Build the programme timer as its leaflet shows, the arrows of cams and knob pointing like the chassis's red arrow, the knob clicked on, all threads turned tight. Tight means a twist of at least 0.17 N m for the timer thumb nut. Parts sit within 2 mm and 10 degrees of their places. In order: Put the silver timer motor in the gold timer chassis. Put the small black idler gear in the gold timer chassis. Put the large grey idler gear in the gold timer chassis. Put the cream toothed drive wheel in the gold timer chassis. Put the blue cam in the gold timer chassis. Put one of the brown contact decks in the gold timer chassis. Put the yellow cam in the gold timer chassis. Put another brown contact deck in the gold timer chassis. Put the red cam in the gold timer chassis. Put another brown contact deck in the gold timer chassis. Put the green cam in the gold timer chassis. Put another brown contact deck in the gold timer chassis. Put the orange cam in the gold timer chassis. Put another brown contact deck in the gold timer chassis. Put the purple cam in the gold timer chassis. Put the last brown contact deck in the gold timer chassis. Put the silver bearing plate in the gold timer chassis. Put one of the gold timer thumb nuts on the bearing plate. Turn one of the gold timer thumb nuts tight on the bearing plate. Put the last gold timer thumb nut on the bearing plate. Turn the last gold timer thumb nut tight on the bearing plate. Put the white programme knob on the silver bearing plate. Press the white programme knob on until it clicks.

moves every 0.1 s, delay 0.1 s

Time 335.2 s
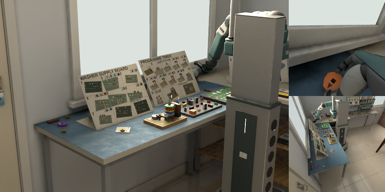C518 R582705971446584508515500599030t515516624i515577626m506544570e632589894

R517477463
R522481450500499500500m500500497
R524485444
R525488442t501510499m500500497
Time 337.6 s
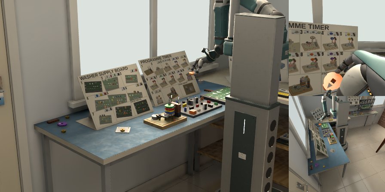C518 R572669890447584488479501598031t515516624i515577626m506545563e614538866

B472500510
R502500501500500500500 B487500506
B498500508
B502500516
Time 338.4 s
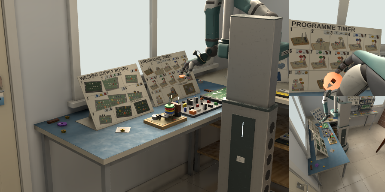C518 R555669872449584482467501594031t515516624i515577626m506545563e600538854

B500500566
B500500572
R500499499 B500500577
B500500580
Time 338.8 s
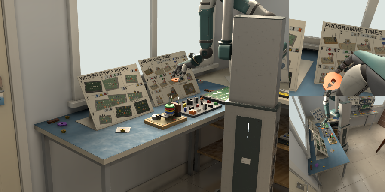C518 R542669852453584472449501586031t515516624i515577626m506545563e590538843

B500500580
R500500500 B500500579
B500500576
B500500572
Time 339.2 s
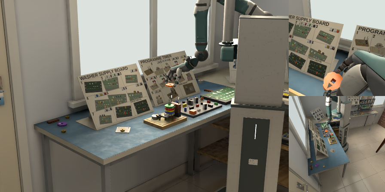C518 R533669825461584462430501571031t515516624i515577626m506545563e582538828

B500500566
B500500558
B500500548
B500500538
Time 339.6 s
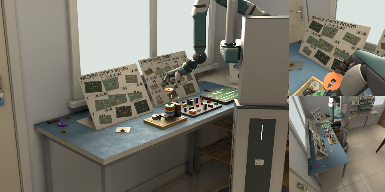C518 R530669802469584455418501557031t515516624i515577626m506545563e577538813

B500500527
R500500501 B500500516
hold
hold
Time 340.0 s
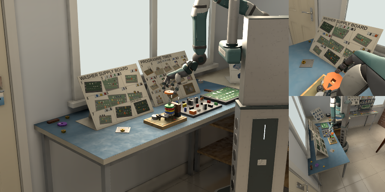C518 R530669794473584453414501551031t515516624i515577626m506545563e576538807

hold
hold
R501504502
R501509504501500500500
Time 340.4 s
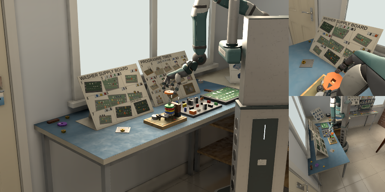C518 R530669794472584453414500551031t515516624i515577626m506545563e576538807

R501510505
R501508504501500500500
R501504502
R501501500
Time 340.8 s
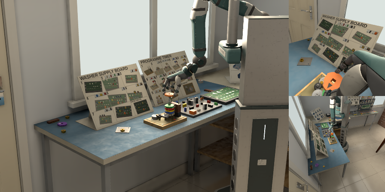C518 R530673796472585454414500551031t515516624i515577626m506545563e574542808

hold
hold
R500502500
R500504500
R500504500
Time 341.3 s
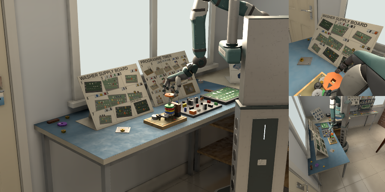C518 R531673796472585454414500551031t515516624i515577626m506545563e574542808

R500503500
R500502500
hold
hold
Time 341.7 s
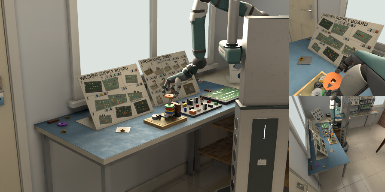C518 R530675796472584454414500551031t515516624i515577626m506545563e573544808

hold
R500503500
R501506500
R501509500
R500510500
R500510500
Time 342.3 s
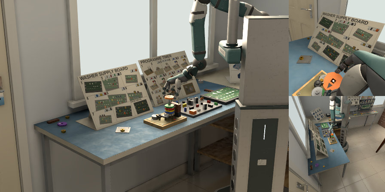C518 R531677796472585454414500551031t515516624i515577626m506545563e572546808

R500511500
R500513500
R501514500
R500512500
